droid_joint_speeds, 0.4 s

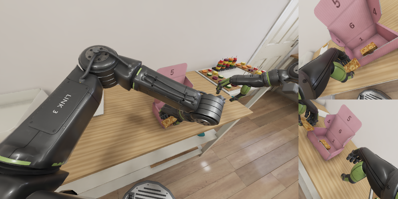R joints 80 66 -64 85 115 -68 -41, 528 -314 174, 11 17 -98, 55 81 21, 51, tips 15 14 124, 21 80 125, 4 80 125, -13 80 122, -28 83 109. L joints 108 -5 -100 103 80 -106 139, 391 -57 115, 4 4 -100, -82 -58 -5, 31, tips 15 -24 124, 21 -70 125, 4 -68 125, -12 -67 122, -27 -67 109. Torso joints 382. Base. Head 8 43. Camera 104 8 497, 72 10 -68, 14 -99 0

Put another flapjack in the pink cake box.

[0.00, 0.00, 0.00, 0.01, 0.00, 0.00, 0.00, 0.46, 0.000, 0.000, 0.000, 0.000, 0.000, 0.000, 0.000, 0.000, 0.000, 0.000, 0.000, 0.000, 0.000, 0.000, 0.000, -0.29, -0.26, 0.10, -0.87, -0.47, 0.07, -0.71, 0.83, 0.000, 0.000, 0.000, 0.000, 0.000, 0.000, 0.000, 0.000, 0.000, 0.000, 0.000, 0.000, 0.000, 0.000, 0.000, 0.001, 0.000, 0.000, 0.000, 0.00, 0.00]
